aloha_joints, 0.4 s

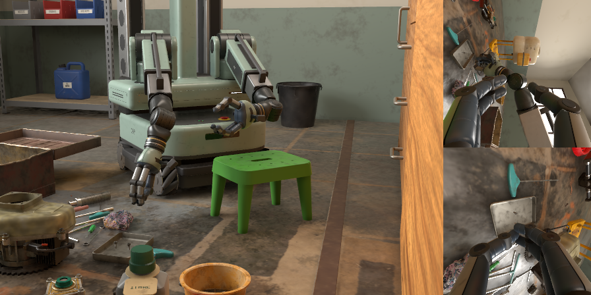R joints 18 69 119 -27 -44 45, 606 -432 127, 32 -44 -84, 58 -62 54, 0, tips 0 -6 144, 12 3 146, -12 3 146. L joints -12 66 66 102 -66 63, 547 -156 327, 26 -97 0, 0 0 100, 35, tips 0 27 146, 12 -26 146, -12 -26 146. Torso joints 18. Camera 1989 -900 585, -87 45 -21, 46 89 0
[-0.205, 1.149, 0.066, 1.772, -1.147, 1.106, 0.28, 0.000, 0.027, 0.146, 0.012, -0.026, 0.146, -0.012, -0.026, 0.146, 0.316, 1.201, 0.119, -0.466, -0.773, 0.787, 0.00, 0.000, -0.006, 0.144, 0.012, 0.003, 0.146, -0.012, 0.003, 0.146, 0.018]

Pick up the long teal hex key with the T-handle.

[-0.205, 1.148, 0.066, 1.772, -1.147, 1.105, 0.28, 0.000, 0.027, 0.146, 0.012, -0.026, 0.146, -0.012, -0.026, 0.146, 0.259, 1.169, 0.156, -0.607, -0.665, 1.687, 0.00, 0.000, -0.005, 0.144, 0.012, 0.002, 0.145, -0.012, 0.002, 0.145, 0.018]
